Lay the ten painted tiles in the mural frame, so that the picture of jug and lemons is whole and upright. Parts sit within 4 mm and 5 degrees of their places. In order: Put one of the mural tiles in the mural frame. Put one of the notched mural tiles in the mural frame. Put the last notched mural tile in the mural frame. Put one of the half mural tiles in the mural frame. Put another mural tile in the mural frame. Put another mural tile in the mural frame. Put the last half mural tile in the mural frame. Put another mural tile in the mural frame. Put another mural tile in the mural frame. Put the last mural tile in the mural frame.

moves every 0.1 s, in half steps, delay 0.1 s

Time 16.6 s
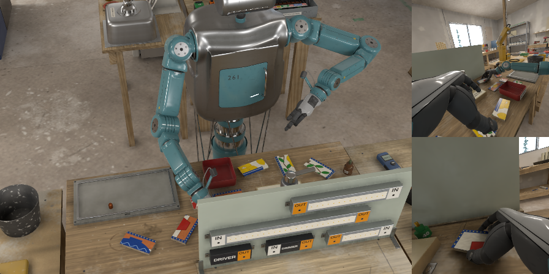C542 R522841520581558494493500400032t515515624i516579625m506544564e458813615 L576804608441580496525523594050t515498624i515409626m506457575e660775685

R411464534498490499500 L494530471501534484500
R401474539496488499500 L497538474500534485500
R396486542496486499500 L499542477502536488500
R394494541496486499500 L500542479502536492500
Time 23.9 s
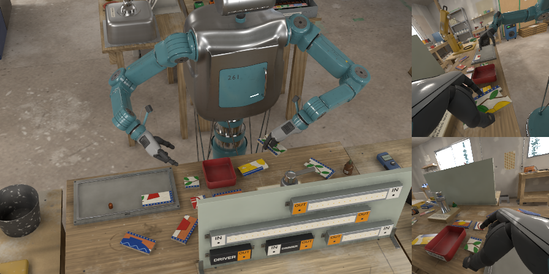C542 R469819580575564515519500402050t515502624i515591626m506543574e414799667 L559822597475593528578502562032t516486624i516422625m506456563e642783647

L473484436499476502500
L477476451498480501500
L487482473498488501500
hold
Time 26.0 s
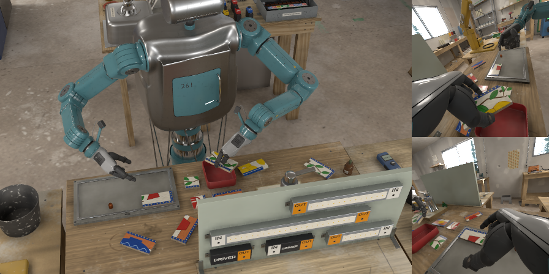C542 R429819559573564523530500405050t515502624i515591626m506543574e365798639 L511818572467593518555504583032t516486624i516422625m506456563e588783637

B497432520
B497433519
B497436518
B497440518
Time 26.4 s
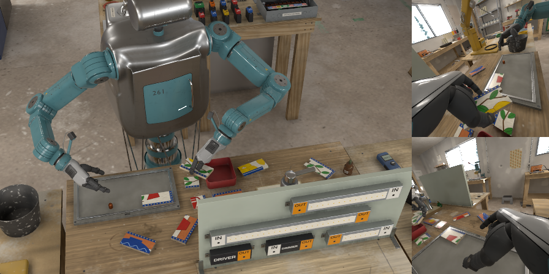C542 R408819546571564528536500407050t515502624i515591626m506543574e339798622 L488818564466593515550504586032t516486624i516422625m506456563e561783634

B498444517
B498449515
B498455513
B498462511
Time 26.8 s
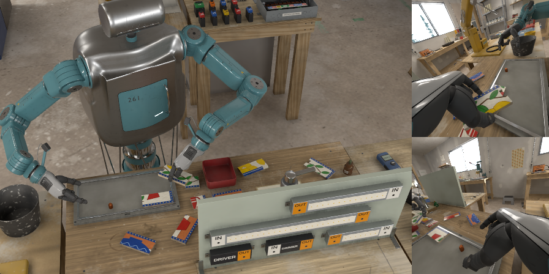C542 R391819533570564531540500409050t515502624i515591626m506543574e318798606 L470818555465593514546504589032t516486624i516422625m506456563e540783629

B498469509
B498476507
B499484504
L502500501 B500493502
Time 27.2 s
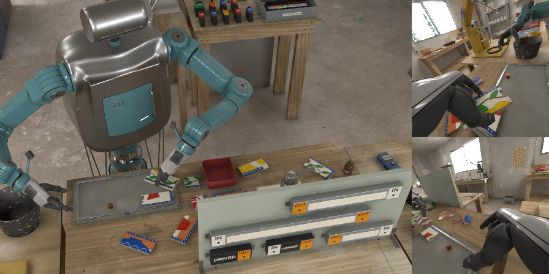C542 R381819526569564533543500410050t515502624i515591626m506543574e307798596 L460818550465593513543504590032t516486624i516422625m506456563e527783626

hold
Lt503478496m500499499
hold
hold
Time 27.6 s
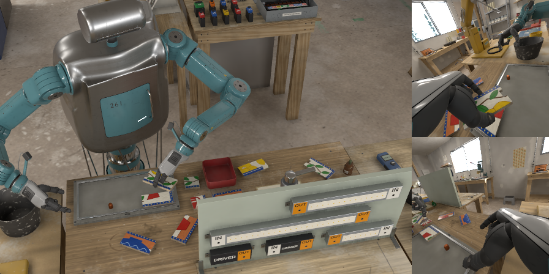C542 R380819525569564533543500410050t515502624i515591626m506543574e306798595 L460818550465593513543504590032t517486624i516422625m506455563e526783626

hold
hold
L480510495500490500500
L459516491498478499500
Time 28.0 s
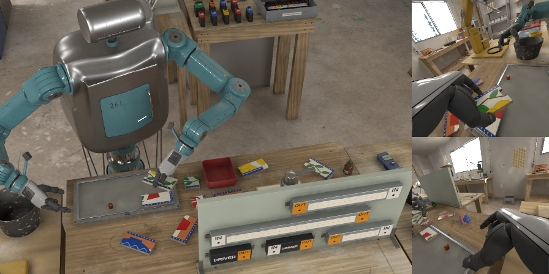C542 R380819525569564533543500410050t515502624i515591626m506543574e306798595 L459818550465593513543504590033t518486624i516422625m506455562e526783626

L439510489497472501500
L431496486497468501500
L427488486497466501500
L427486486497464501500t500478496
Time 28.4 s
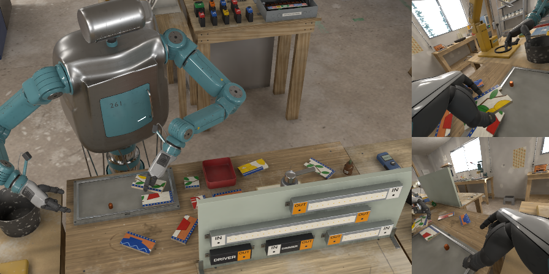C542 R380819525569564533543500410050t515502624i515591626m506543574e306798595 L448820547463593505525505597033t518486624i515422625m506455562e521787622

L433504487497464501500
L442528488496464500500
L454548491496466500500
L466554494496470500500
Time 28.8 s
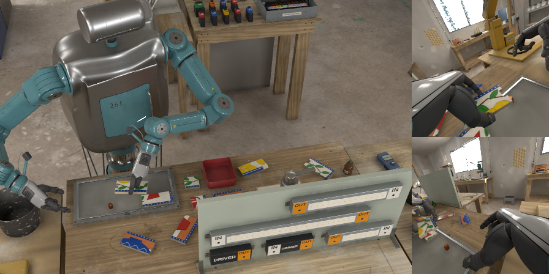C542 R380819525569564533543500410050t515502624i515591626m506543574e306798595 L434822544464593493499507600033t517486624i515422625m506455562e509794615

L479552496498476499500
L487542499498484499500
L494524499498490499500
hold
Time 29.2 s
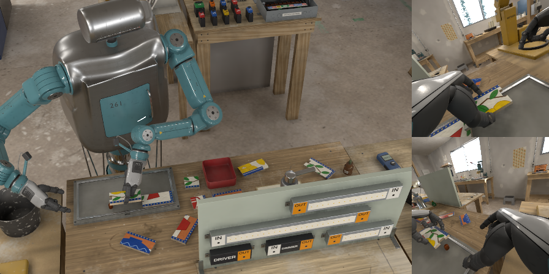C542 R380819525569564533543500410050t515502624i515591626m506543574e306798595 L428832543466593485482509598033t517486624i515422625m506455562e499803617

L500500500500500500500
Le507494497
hold
hold
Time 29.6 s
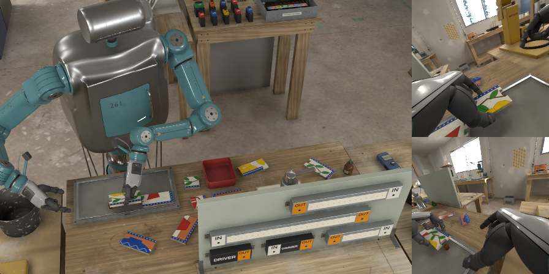C542 R380819525569564533543500410050t515502624i515591626m506543574e306798595 L428833542466593484480509598033t517486624i515422625m506455562e499803617

hold
L499512502500502500500
L499526502
L501532503498502499500
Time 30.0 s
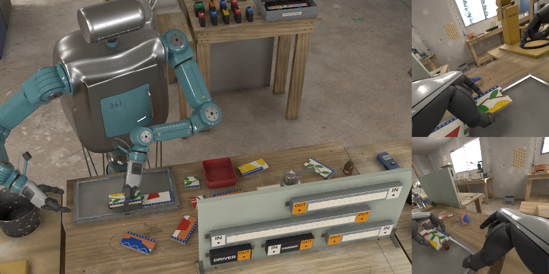C542 R380819525569564533543500410050t515502624i515591626m506543574e306798595 L428834542466593485481509598033t517486624i515422625m506455562e499803617

L502528501
L503518502
L504508500
L504502500
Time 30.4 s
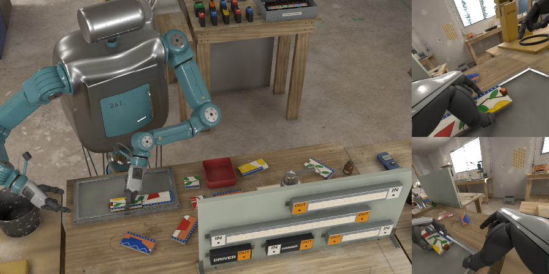C542 R380819525569564533543500410050t515502624i515591626m506543574e306798595 L428840543466593484482510598033t517486624i515422625m506455562e499805619

hold
hold
hold
L500502500t499489499i501511499
Lt499500500i500501500
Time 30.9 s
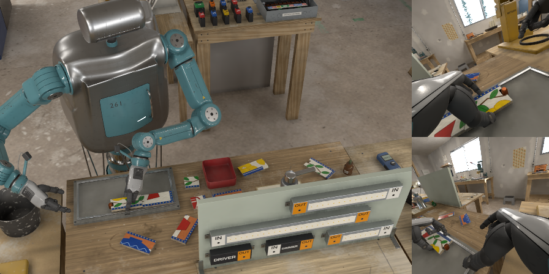C542 R380819525569564533543500410050t515502624i515591626m506543574e306798595 L429840543466593484482510598033t518486624i515422625m506455562e499805619

Lt500501500i500499500
Lt500502500i500499500
Lt500503500i500499500
Lt499504500i500499500
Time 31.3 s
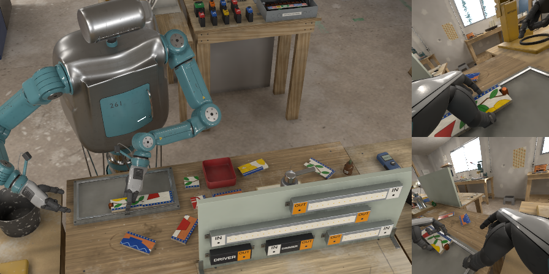C542 R380819525569564533543500410050t515502624i515591626m506543574e306798595 L429840543466593484482510598035t519487624i515419626m506455562e499805619

Lt498510500i500492500m500501504
Lt497515500i500490500m500502507
Lt496515500m500501508
Lt495512499m500500506
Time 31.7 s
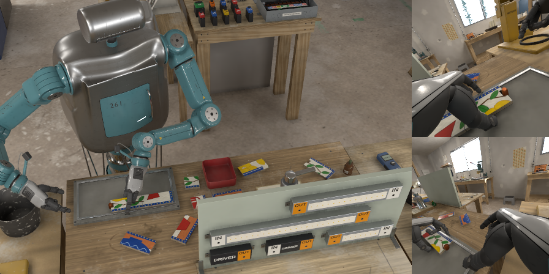C542 R380819525569564533543500410050t515502624i515591626m506543574e306798595 L429840543466593484482510598047t518495625i515411626m506456568e499805619

Lt495509499m500500505
Lt495506499
Lt495504499
Lt495502499
L502504501t496501499
L502500501t496500499
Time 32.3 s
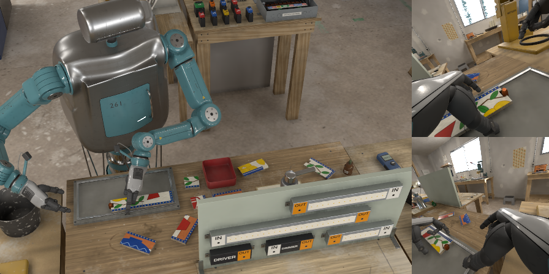C542 R380819525569564533543500410050t515502624i515591626m506543574e306798595 L429839543466593485481510598055t516502624i515409626m506457574e499805619

L502488501t496499500
L500472500t496498500
L512462500500498500500t501497501
L532464501501494503500t503496501e525484501
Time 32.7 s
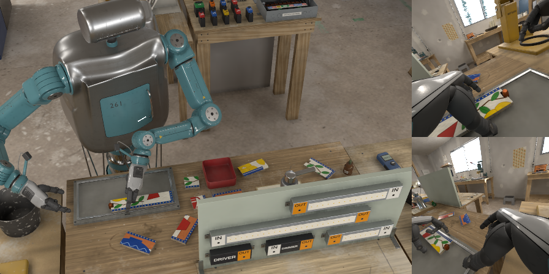C542 R380819525569564533543500410050t515502624i515591626m506543574e306798595 L429837543466593484481510598054t512502624i515409626m506457574e499805619

L559474503500484504500e539488517
L583484506499474506500t502498500
L599490507498468508500
L605496508498466511500
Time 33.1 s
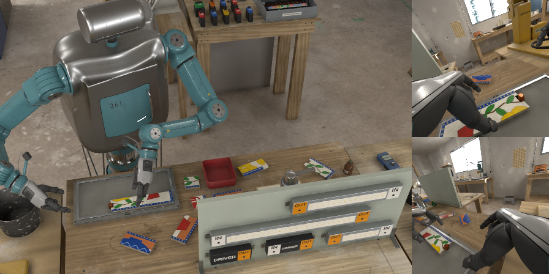C542 R380819525569564533543500410050t515502624i515591626m506543574e306798595 L440831543466592480471509595050t514498625i515409626m506457574e506803622

L607498509498464511500e544500555
L606500511497464510500e539496554
L606500511496464507500e535496554
L608502512496464507500e530498554
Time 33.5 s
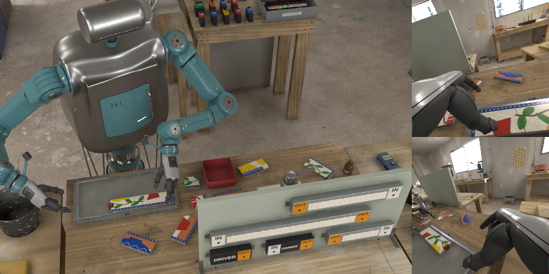C542 R380819525569564533543500410050t515502624i515591626m506543574e306798595 L463830545465589470447508584050t515497624i515409626m506457574e516803634

L607502513495462509500e527496552
L606502515495462509500
L606500515493464507500
L604500517493464507500
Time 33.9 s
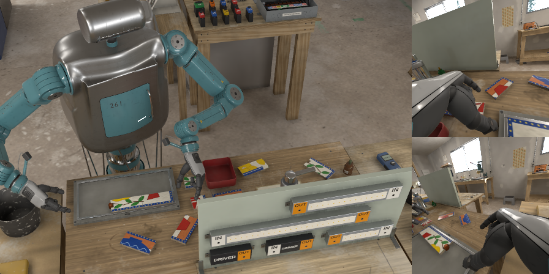C542 R380819525569564533543500410050t515502624i515591626m506543574e306798595 L486830547470585458426506566050t515497624i515409626m506457574e522802645

L605502520492464505500e518490544
L605502520492464505500e518488539
L604500521492464505500e513490536
L604500521492464505500e510492534
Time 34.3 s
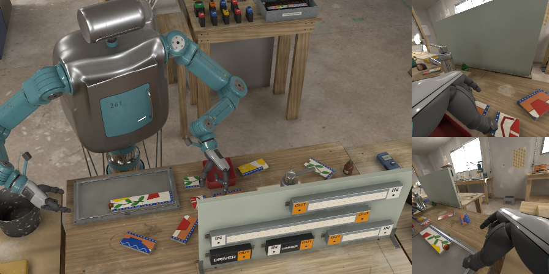C542 R380819525569564533543500410050t515502624i515591626m506543574e306798595 L508830551478581446411506545050t515497624i515409626m506457574e526800655

L603502523491462504500e507492530
L601502526491462504500e507492527
L602500529491464504500e506494525
L601502531492464502500e505494522
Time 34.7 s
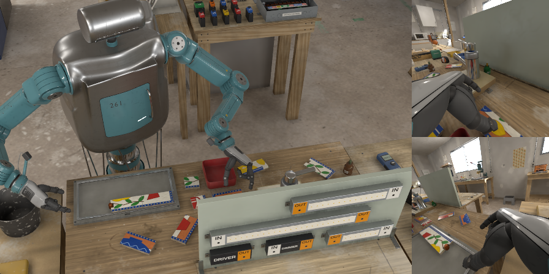C542 R380819525569564533543500410050t515502624i515591626m506543574e306798595 L531830555491577437402504519050t515497624i515409626m506457574e527798662

L598502532490464501500e503496518
L599500534490464501500e502496515
L596502538491464499500e502496513
L595502539489462498500e502498508
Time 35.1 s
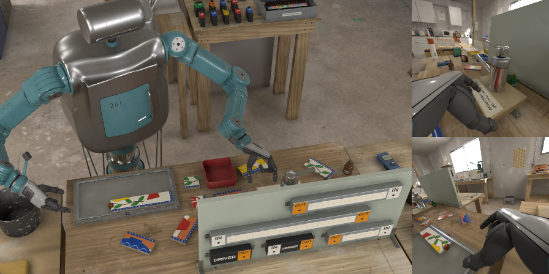C542 R380819525569564533543500410050t515502624i515591626m506543574e306798595 L553830562507572431400503493050t515497624i515409626m506457574e528797666

L594504541489462498500e500500504
L595508544491464499500e499502502
L594508546490464497500e498502499
L590512548490464497500e497504493
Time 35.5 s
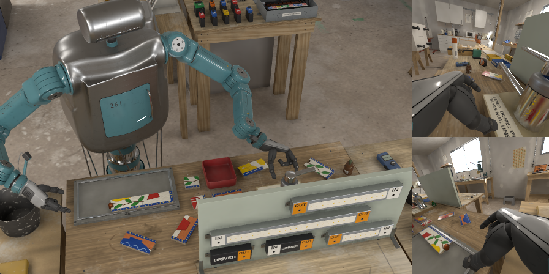C542 R380819525569564533543500410050t515502624i515591626m506543574e306798595 L574831571526567431406502466050t515497624i515409626m506457574e529797668

L587514549490464497500e496506491
L585518552491464495500e495508485
L578520550491466495500e494508482
L566520545493470496500e496508479
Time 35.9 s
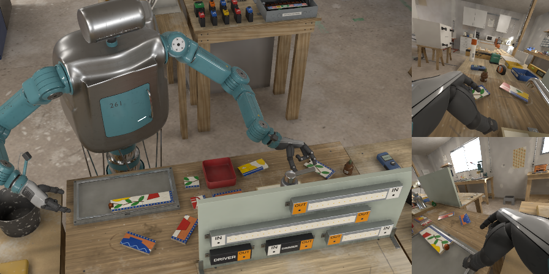C542 R380819525569564533543500410050t515502624i515591626m506543574e306798595 L594834582545562436418501443050t515497624i515409626m506457574e528798666

L553524537495476497500e495508478
L540524527497482498500e495508478
L526518516497488498500e496504484
L510510506
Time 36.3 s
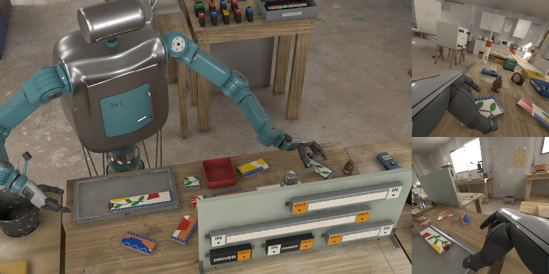C542 R380819525569564533543500410050t515502624i515591626m506543574e306798595 L606838590558558442430500429050t515497624i515409626m506457574e527799662

hold
hold
L498516499503498499500t500497500i500502500
L499532497t500492500i500507500
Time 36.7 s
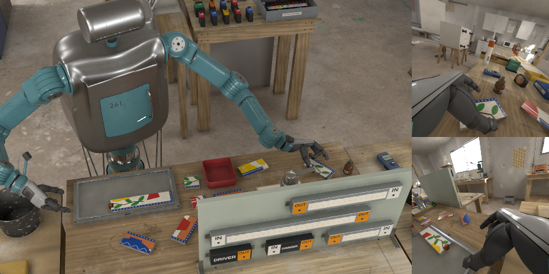C542 R380819525569564533543500410050t515502624i515591626m506543574e306798595 L607840591559557443431499427050t515497624i515409626m506457574e527799661

L498530496t500488500i500511500
L499516497t500488500i500511500
Lt500499500i500501500
Lt499492499i500508499m500500499
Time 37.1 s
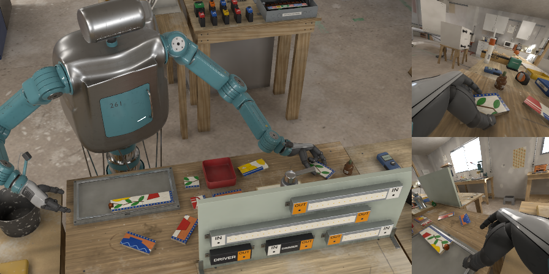C542 R380819525569564533543500410050t515502624i515591626m506543574e306798595 L607844590560557444432501427035t516488624i516419626m506457574e525801658

Lt500485498i501515498m500500497
Lt500480497i501520497
Li501518497m500500497
Lt500478496i502521496m500500497
Lt500477496i502522496m500500497
L500504500m500500497
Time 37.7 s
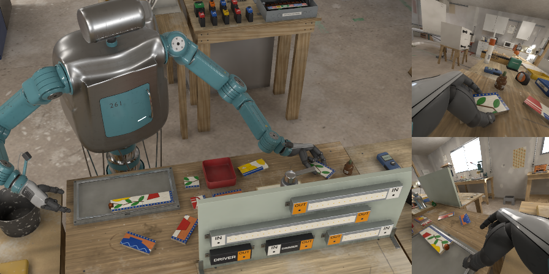C542 R380819525569564533543500410050t515502624i515591626m506543574e306798595 L607844590560557444432501427032t517485624i516421625m506456570e525801658

L500498500
L497488501m500500497
L482474496500504500500
L463462492500510500500m500500497
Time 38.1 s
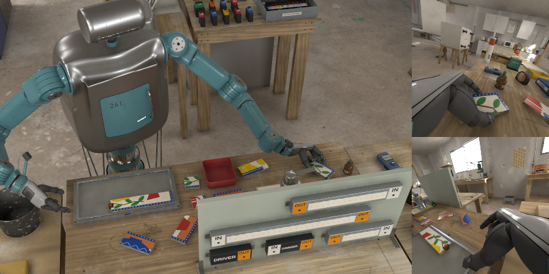C542 R380819525569564533543500410050t515502624i515591626m506543574e306798595 L607844590560558444432500427032t516485624i516421625m506456566e525801659

L438458486501520498500
L420458482501526498500e508486559
L408462479501530498500m500499499e508482556
L402466476500532500500e506484548
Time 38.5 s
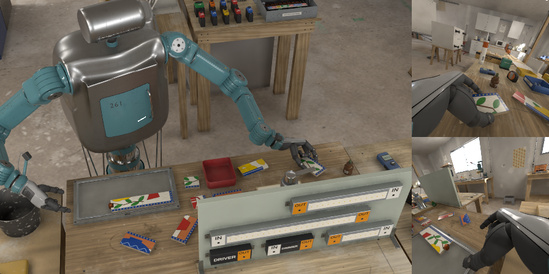C542 R380819525569564533543500410050t515502624i515591626m506543574e306798595 L595835587553557438423501436031t515485624i516421625m506456564e526799668

L401468475500534500500e503486542
L398472475501534498500e502488534
L398476475501534498500e500490526
L399482474500534500500e500494519
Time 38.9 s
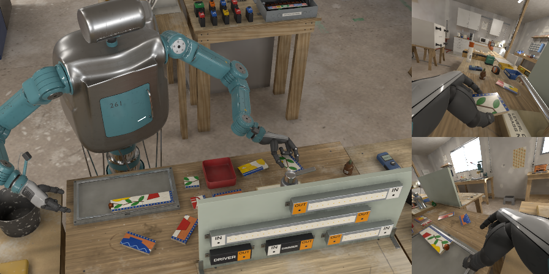C542 R380819525569564533543500410050t515502624i515591626m506543574e306798595 L573829582538557427410502456032t515485624i516421625m506455563e527796677

L397484472500534500500e499498513
L397488472500534500500t503478496i501521496e498502508
L399490474501532498500e495504504
L399494474501532498500e492508498
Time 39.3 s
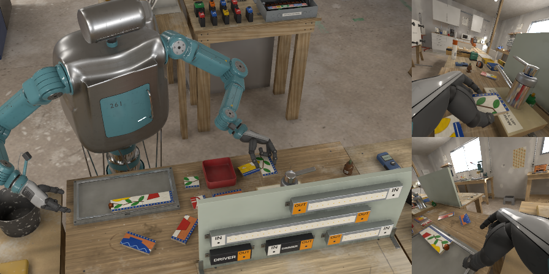C542 R380819525569564533543500410050t515502624i515591626m506543574e306799595 L551825576519558421402503478032t515485624i516421625m506455563e527796680

L397496472498534499500e491512495
L397500472498534499500e491516492
L397500472500534500500e488520486
L398498471500532500500e487520483
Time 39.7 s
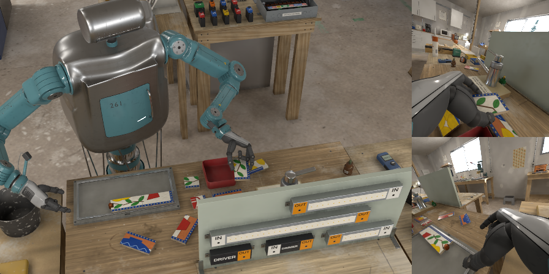C542 R380819525569564533543500410050t515502624i515591626m506543574e306798595 L528825570501558418400504502032t516485624i515421625m506455563e525799679

L396500471500532500500e486522477
L397500472498534499500e485522475
L397500472498534499500e484522472
L398498471500534500500e483522466
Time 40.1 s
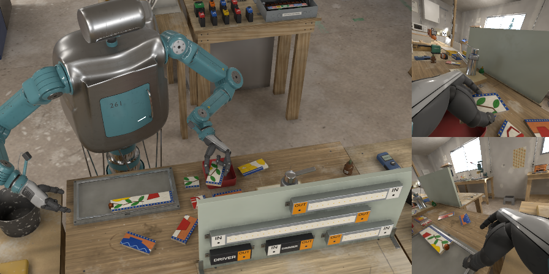C542 R380819525569564533543500410050t515502624i515591626m506543574e306798595 L506825564482558420403505526032t516485624i515421625m506455563e522804674

L398500471500532500500e481522462
L398500471500532500500e481520458
L397500472498534499500e480518455
L396500471498534499500e480518453
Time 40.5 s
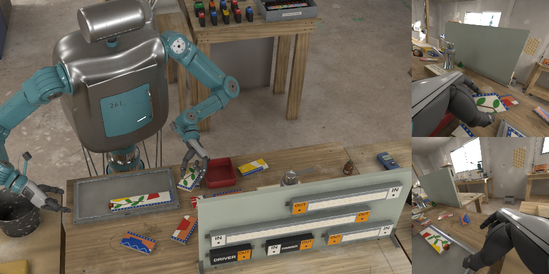C542 R380819525569564533543500410050t515502624i515591626m506543574e306798595 L483825558464558427412506548032t516485624i515421625m506455563e518809666

L397502470500532500500e478516447
L398502471500532500500e478512444
L398502471498534499500e476510443
L398504471498534499500e473508441
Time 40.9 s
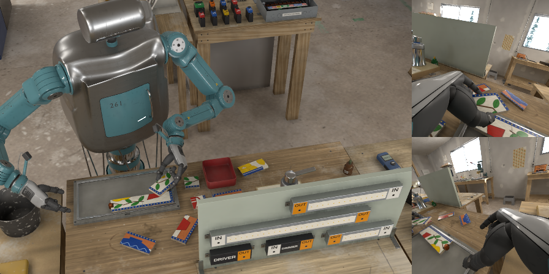C542 R380819525569564533543500410050t515502624i515591626m506543574e306798595 L461825552448558437426507567032t516485624i515421625m506455563e513812655

L397506470500532500500e470504437
L397508470500532500500t501478496e470500435
L397510470500532500500e468498434
L398512471498532499500e465494434
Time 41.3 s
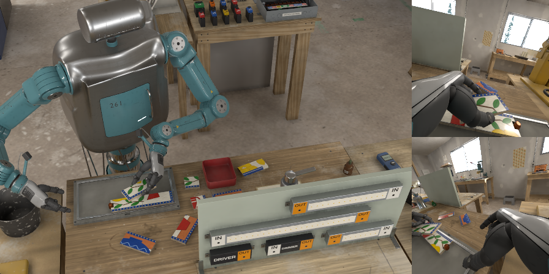C542 R380819525569564533543500410050t515502624i515591626m506543574e306798595 L438826546435558451444508583032t516485624i514421625m506455563e506813642

L398514471497532501500e463490433
L403516471499532502500
L413516473500528500500
L425516477500524500500
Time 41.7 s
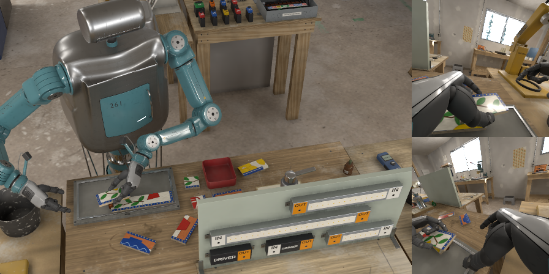C542 R380819525569564533543500410050t515502624i515591626m506543574e306798595 L416830541425557467465509593032t516485624i514421625m506455563e498812628

L442520483500518500500
L459520487500512500500
L479512492500506500500
hold
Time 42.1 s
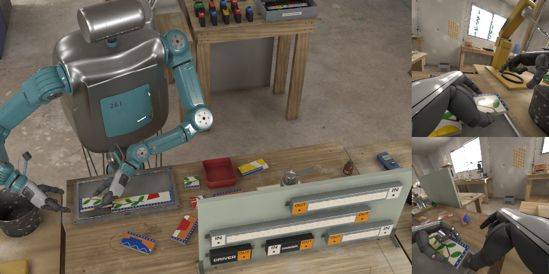C542 R380819525569564533543500410050t515502624i515591626m506543574e306798595 L403834537421557478479509597032t516485624i514421625m506455563e491809619

L502500501
hold
Lt500478496
L499508502499502502500
L496520502498504503500
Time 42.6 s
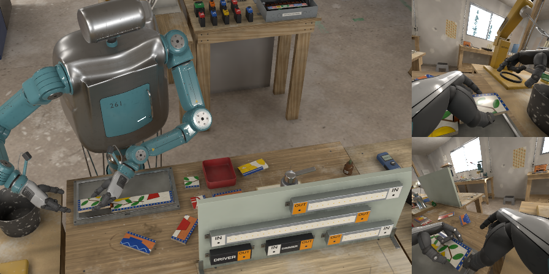C542 R380819525569564533543500410050t515502624i515591626m506543574e306798595 L402834537421557478480509598032t516485624i514421625m506455563e490809619

L497526501498504503500
L499522502
L502516501
L506506501
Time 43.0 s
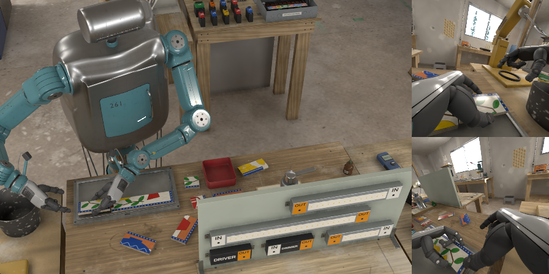C542 R380819525569564533543500410050t515502624i515591626m506543574e306798595 L401838537419555480482510598032t515485624i514421625m506455563e489811620

L506502501
L504506500
L503508499
L501506498e502496497
